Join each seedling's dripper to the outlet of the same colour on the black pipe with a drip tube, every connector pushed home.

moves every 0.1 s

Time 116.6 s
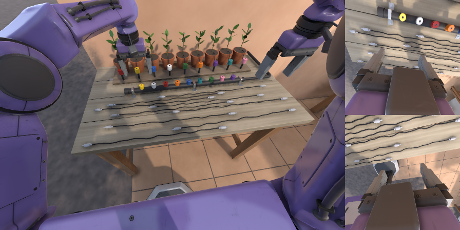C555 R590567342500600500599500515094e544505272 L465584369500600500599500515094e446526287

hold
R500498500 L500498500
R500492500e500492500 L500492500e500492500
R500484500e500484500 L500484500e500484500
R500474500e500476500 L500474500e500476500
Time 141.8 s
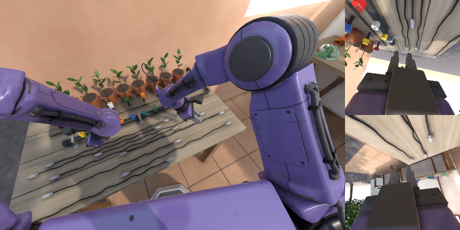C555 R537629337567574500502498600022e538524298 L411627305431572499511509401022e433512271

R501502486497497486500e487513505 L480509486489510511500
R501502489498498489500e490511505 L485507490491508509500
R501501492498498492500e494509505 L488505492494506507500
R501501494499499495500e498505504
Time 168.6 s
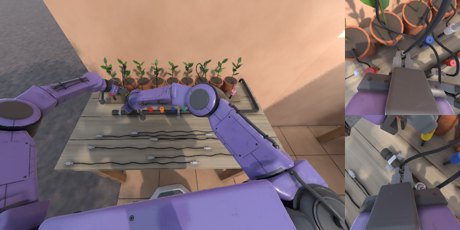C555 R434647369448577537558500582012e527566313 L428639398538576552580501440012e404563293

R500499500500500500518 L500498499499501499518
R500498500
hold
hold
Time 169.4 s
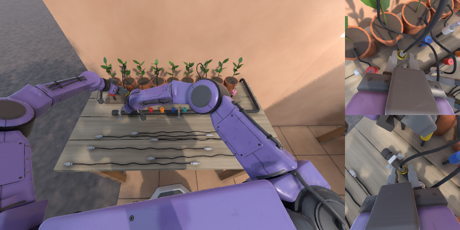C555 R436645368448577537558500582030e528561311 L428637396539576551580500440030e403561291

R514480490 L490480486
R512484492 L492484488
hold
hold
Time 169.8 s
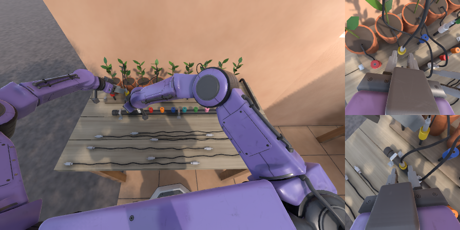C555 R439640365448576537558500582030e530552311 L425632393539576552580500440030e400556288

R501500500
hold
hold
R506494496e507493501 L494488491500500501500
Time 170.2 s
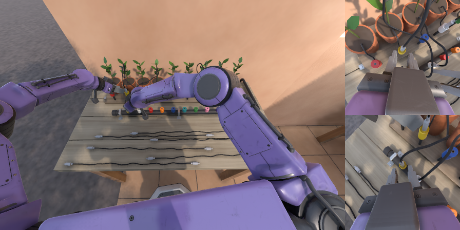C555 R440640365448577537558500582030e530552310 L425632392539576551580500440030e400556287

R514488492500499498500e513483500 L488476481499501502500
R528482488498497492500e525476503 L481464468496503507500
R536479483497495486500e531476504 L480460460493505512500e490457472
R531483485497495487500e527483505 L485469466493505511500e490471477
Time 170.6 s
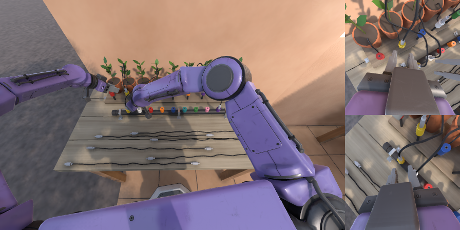C555 R445636363450579536557498582030e536546311 L421624386537579549579502438030e396546281

Re517491503 Le487493484
Le485511491
R501501500 L498500499e483521494
Le483525494
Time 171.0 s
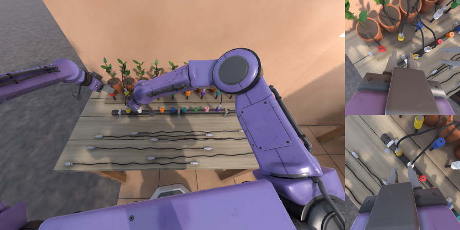C555 R451633360457584533553494585030e540543312 L418619379532584544576505435030e392545276

R502500499499500499492 L499499499499500501492e484525494
R517495494498497494500 L498492487497502506500e487512491
R536491488496495487500 L496485473493505512500e492493487
R553489483495492481500 L496482462490508517500
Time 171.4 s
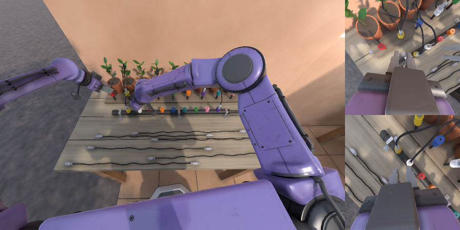C555 R455632359461587530551493586022e543542312 L418617376529587541575506434022e388550273

R564489479494491477500 L499482456488509520500
R570490478494490476500 L503488455487509522500
R574492479494490475500 L506492456487509522500
R577494480494491475500 L509498457487510522500
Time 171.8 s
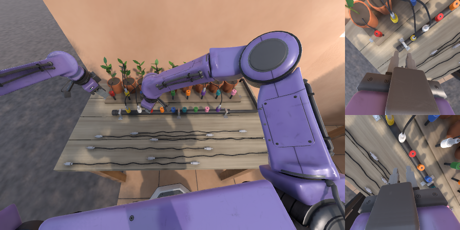C555 R475629353480595522540487591022e553535311 L418612363512596527566513426022e389541270

R579496481494491475500e529481491 L512501459487510522500
R580497481494491475500e529484491 L515505460486510522500
R582498481493491475500e528486491 L517507462486509522500
R583499482493491475500e525486490 L519510464486509522500
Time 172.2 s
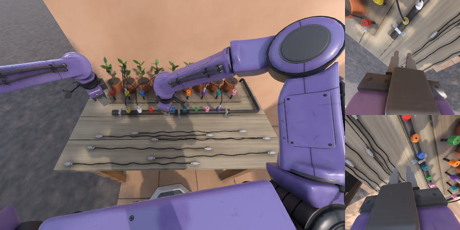C555 R500627347504599516527484595022e563529308 L422613351491599513554516417022e395533270

R583500484494491475500e523486489 L521511467487509521500
R583501484494491476500e521487489 L522514468487509521500
R583501485494491476500e519489489 L523514470488509520500
R583502485494491476500e517490489 L524516471488509520500
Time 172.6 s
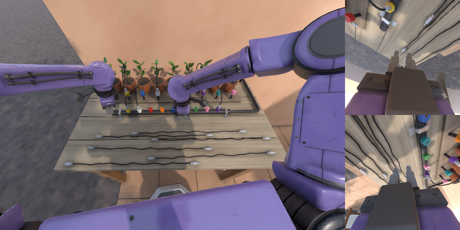C555 R523628342525596512515484598022e570525305 L428617341472596503543516411022e406527276

R583502486494491476500e515492490 L525517473488509521500
R582502486494492475500e512493491 L526518474487509521500
R582502487494492475500e510495493 L527519476487509521500
R579503489494491475500e506496496 L526519478487509521500
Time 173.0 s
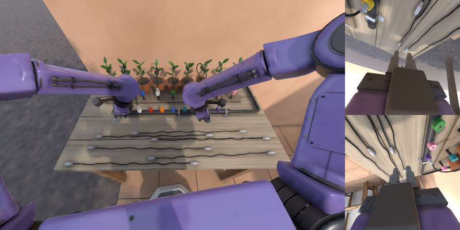C555 R551628338550586509500489599022e575523302 L437623332448585494529511405022e422526284

R574503490494491476500e502498498 L525518480488509520500
R563502492495492477500e497500501 L522516484489508519500
R552501493495493480500 L519514487490507516500
R539501495497494484500 L514511491492506513500e533517512
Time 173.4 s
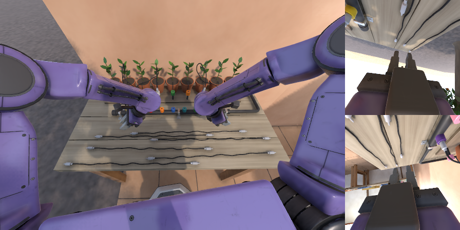C555 R572630335569572510489496599022e575522301 L444628326430571489519504402022e439530290

R528501497497496488500 L510508494494504509500e520515510
R517500498499497492500 L506505496497503506500e509511507
Le504506504
R503500499
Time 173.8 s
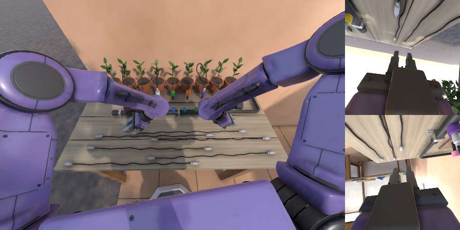C555 R580630334576564511485500599022e574523302 L447630325424564489515500401022e444535293

hold
hold
hold
B500500497
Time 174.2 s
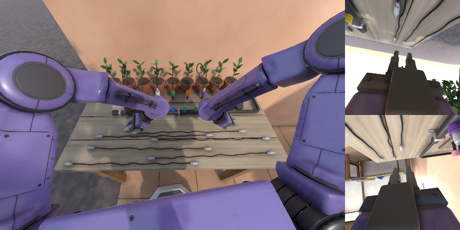C555 R580630334576564512485500599022e574523302 L447630325424564489514500401022e444535293

B500500484
B500500467
R502500499 L502500500 B500500453
B500500454
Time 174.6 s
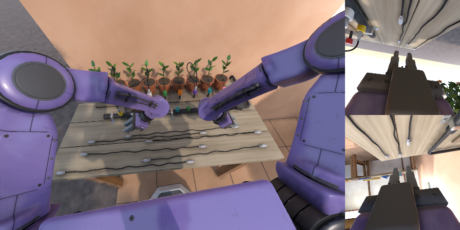C555 R580630334576564512485500599022e573523303 L447630325424564489515500401022e443535292

B500500466
hold
R496499500 L496500499
hold
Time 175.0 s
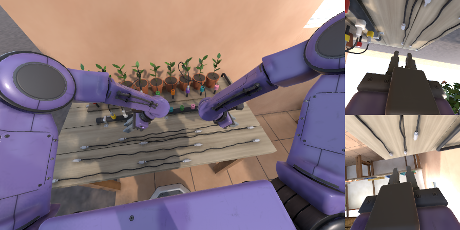C555 R580630334576564512485500599022e574523302 L447630325424564489515500401022e444535293

L498500500
hold
hold
R501500500
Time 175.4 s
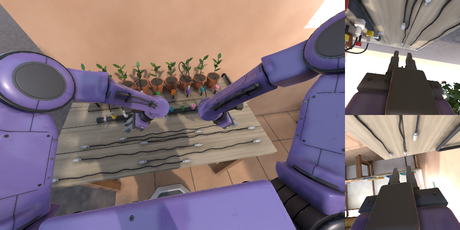C555 R580630334576564512485500599022e573523302 L447630325424564489515500401022e444535293

hold
hold
hold
hold
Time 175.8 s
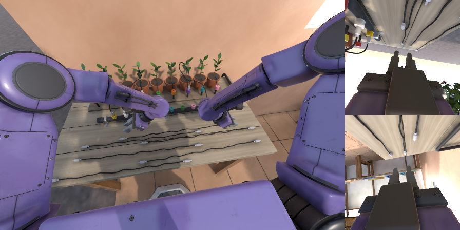C555 R580630334576564512485500599022e574523302 L447630325424564489514500401022e445535293

R495505513 L504504504
R489511526 L506511508
R486526535 L507526512
R487539537e484539530 L505539513
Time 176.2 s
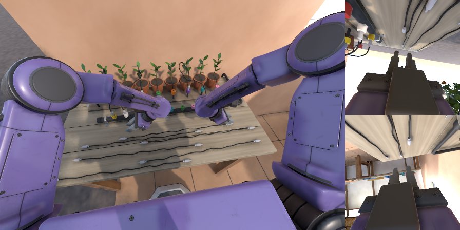C555 R577634341576564511485500599022e571527306 L449635327424564489515500401022e446538295

R494548529e488543529 L500547510
R501548520e493542525 L496547505
R506541511 L493541501
R507532505 L493532499
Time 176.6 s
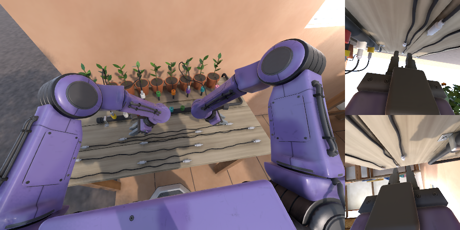C555 R577649348576564511485500599022e567540314 L447649329424564489515500401022e448549299

R505520502 L494520499
L497511499
hold
R500501500
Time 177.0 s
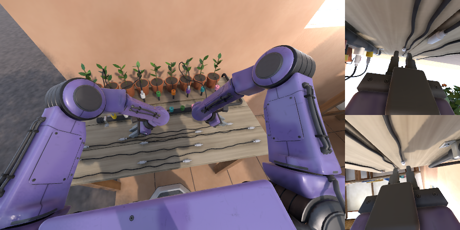C555 R578653348576564512485500599022e567544316 L446653329424564489515500401022e449553300

hold
hold
R509502502 L489502497500499500500e490501501
R518505504 L478504495500497500500
R526507505500501500500 L469506492500496500500
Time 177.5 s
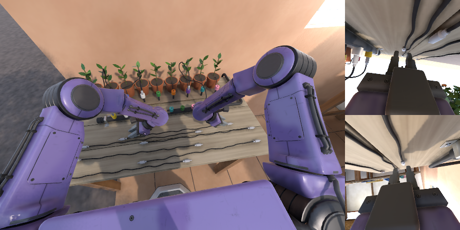C555 R580653349576564512485500599022e568544316 L444653328424564488515500401022e446553300

R528508506 L467507492500495500500
R526511505 L470510493
R522513504e514511502 L477513495
R515512502 L484512498
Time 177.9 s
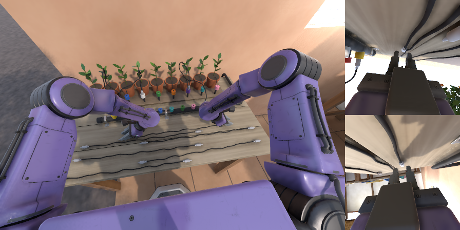C555 R588656350576564511486500599022e572546317 L434656326425564485520500402022e441553300

R508509501 L491509501
R503506501 L496506502
R501506500 L498505501
R500506500 L499506500
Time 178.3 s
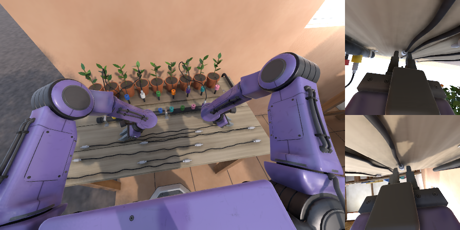C555 R590659351576564511486500599022e574549317 L432659326425564485520500402022e440554301

R500505500 L500506500
R500504500
hold
hold
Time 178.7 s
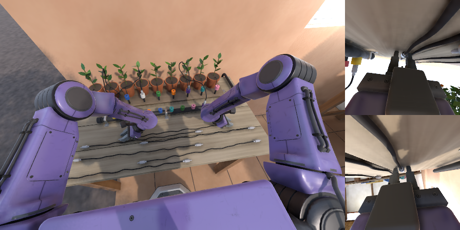C555 R590660351576564511486500599022e573550317 L432660326425564485520500402022e440556301

R499501499500500500478 L500500500500500500478
hold
R500501500
hold
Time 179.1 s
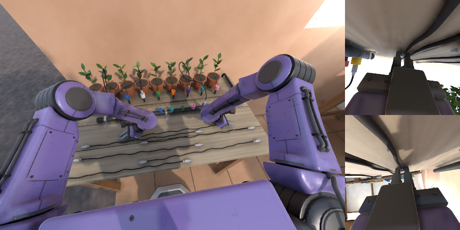C555 R590660351576564511486500599012e573550318 L432660326425564485520500402012e440556301

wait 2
R496487501500500501500 L503485502501499499500e494488497
R492472501501501503500 L507469504502499498500e493476494
R485457503502503508500 L512451509505496494500e488460488
R480449504503505512500 L516441512508494490500e483452482
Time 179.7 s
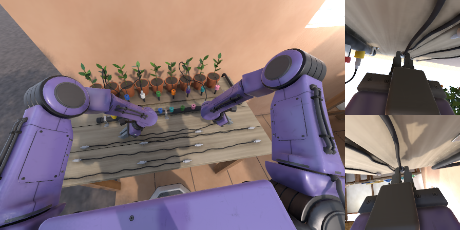C555 R589656351575565511486499599012e575544315 L433655327425565485520501402012e438550299

R475447506504507516500 L519435517511491487500e481451478
R471449508505508519500 L521434522513490485500e480454476
R467452510506509520500 L523435527514489484500e482460476
R464455512506509521500 L525437531514489483500e484467478
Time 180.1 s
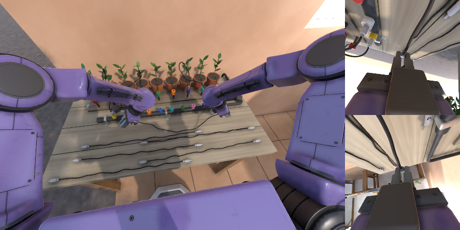C555 R580638353561578509495492600012e583532307 L440633334438578488531510406012e432535292

R462459513506509522500 L526441534515489483500e486475481
R461462514506509522500 L526444536515489483500
R461466514506509523500 L526449537515488483500
R461469515506509523500 L526453538515488482500
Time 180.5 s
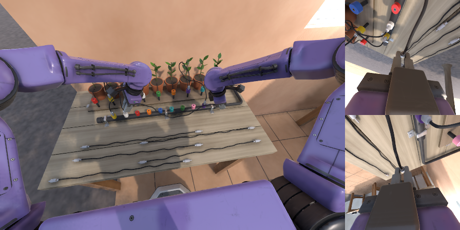C555 R568625357542590510508485599012e589527300 L448615345455589495545518413012e429528287

R461473515506509523500e516499491 L526457539516489482500
R461475514506509522500e515502493 L525461539516489482500
R462479514506510522500 L525466539516489482500
R462481513506509522500 L524470539516488482500
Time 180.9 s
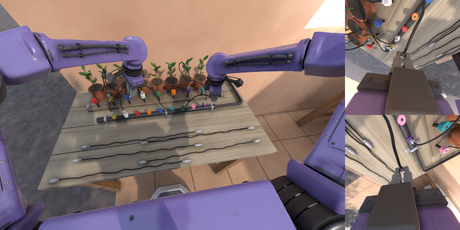C555 R555617362520597513522483596012e594527298 L456602357473596506560522423012e428526285

R463485513506509523500 L524475539516488482500
R463487513507509523500 L523479539516489482500e497506504
R465491512507510523500 L523484538516489482500
R466494512507509523500 L522489538516489482500
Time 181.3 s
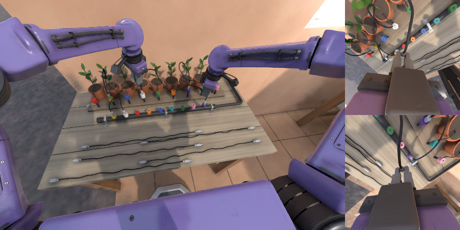C555 R544613366498598519536483592012e597528297 L464594369490597521573521435012e428527286

R467498511506509523500 L521495537516489482500
R468501510506509523500 L521500535516489482500
R470505510506509523500 L520506533516489482500
R472508509507509522500e513515503 L519512532516489482500
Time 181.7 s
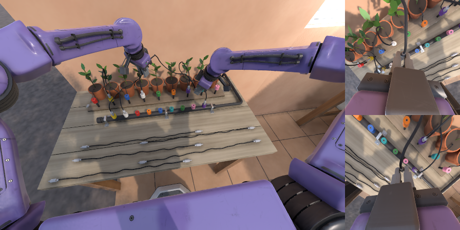C555 R535612369479594525547487587012e600532297 L470593379504594535583516446012e427529288

R474514508507509522500 L517518530516488482500
R475519507507509522500 L516526528516489482500
R477525506506509522500 L515536525515489483500e503513509
R479531505505508519500 L514545522513491485500
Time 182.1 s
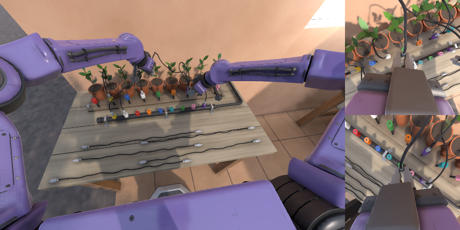C555 R525618372458583536559495580012e603537299 L476600390517583553592506461012e427532290

R482539504504505514500 L512556518509494489500
R485544503 L510563514
R490544501501501503500 L507564509
R494540500 L505559505
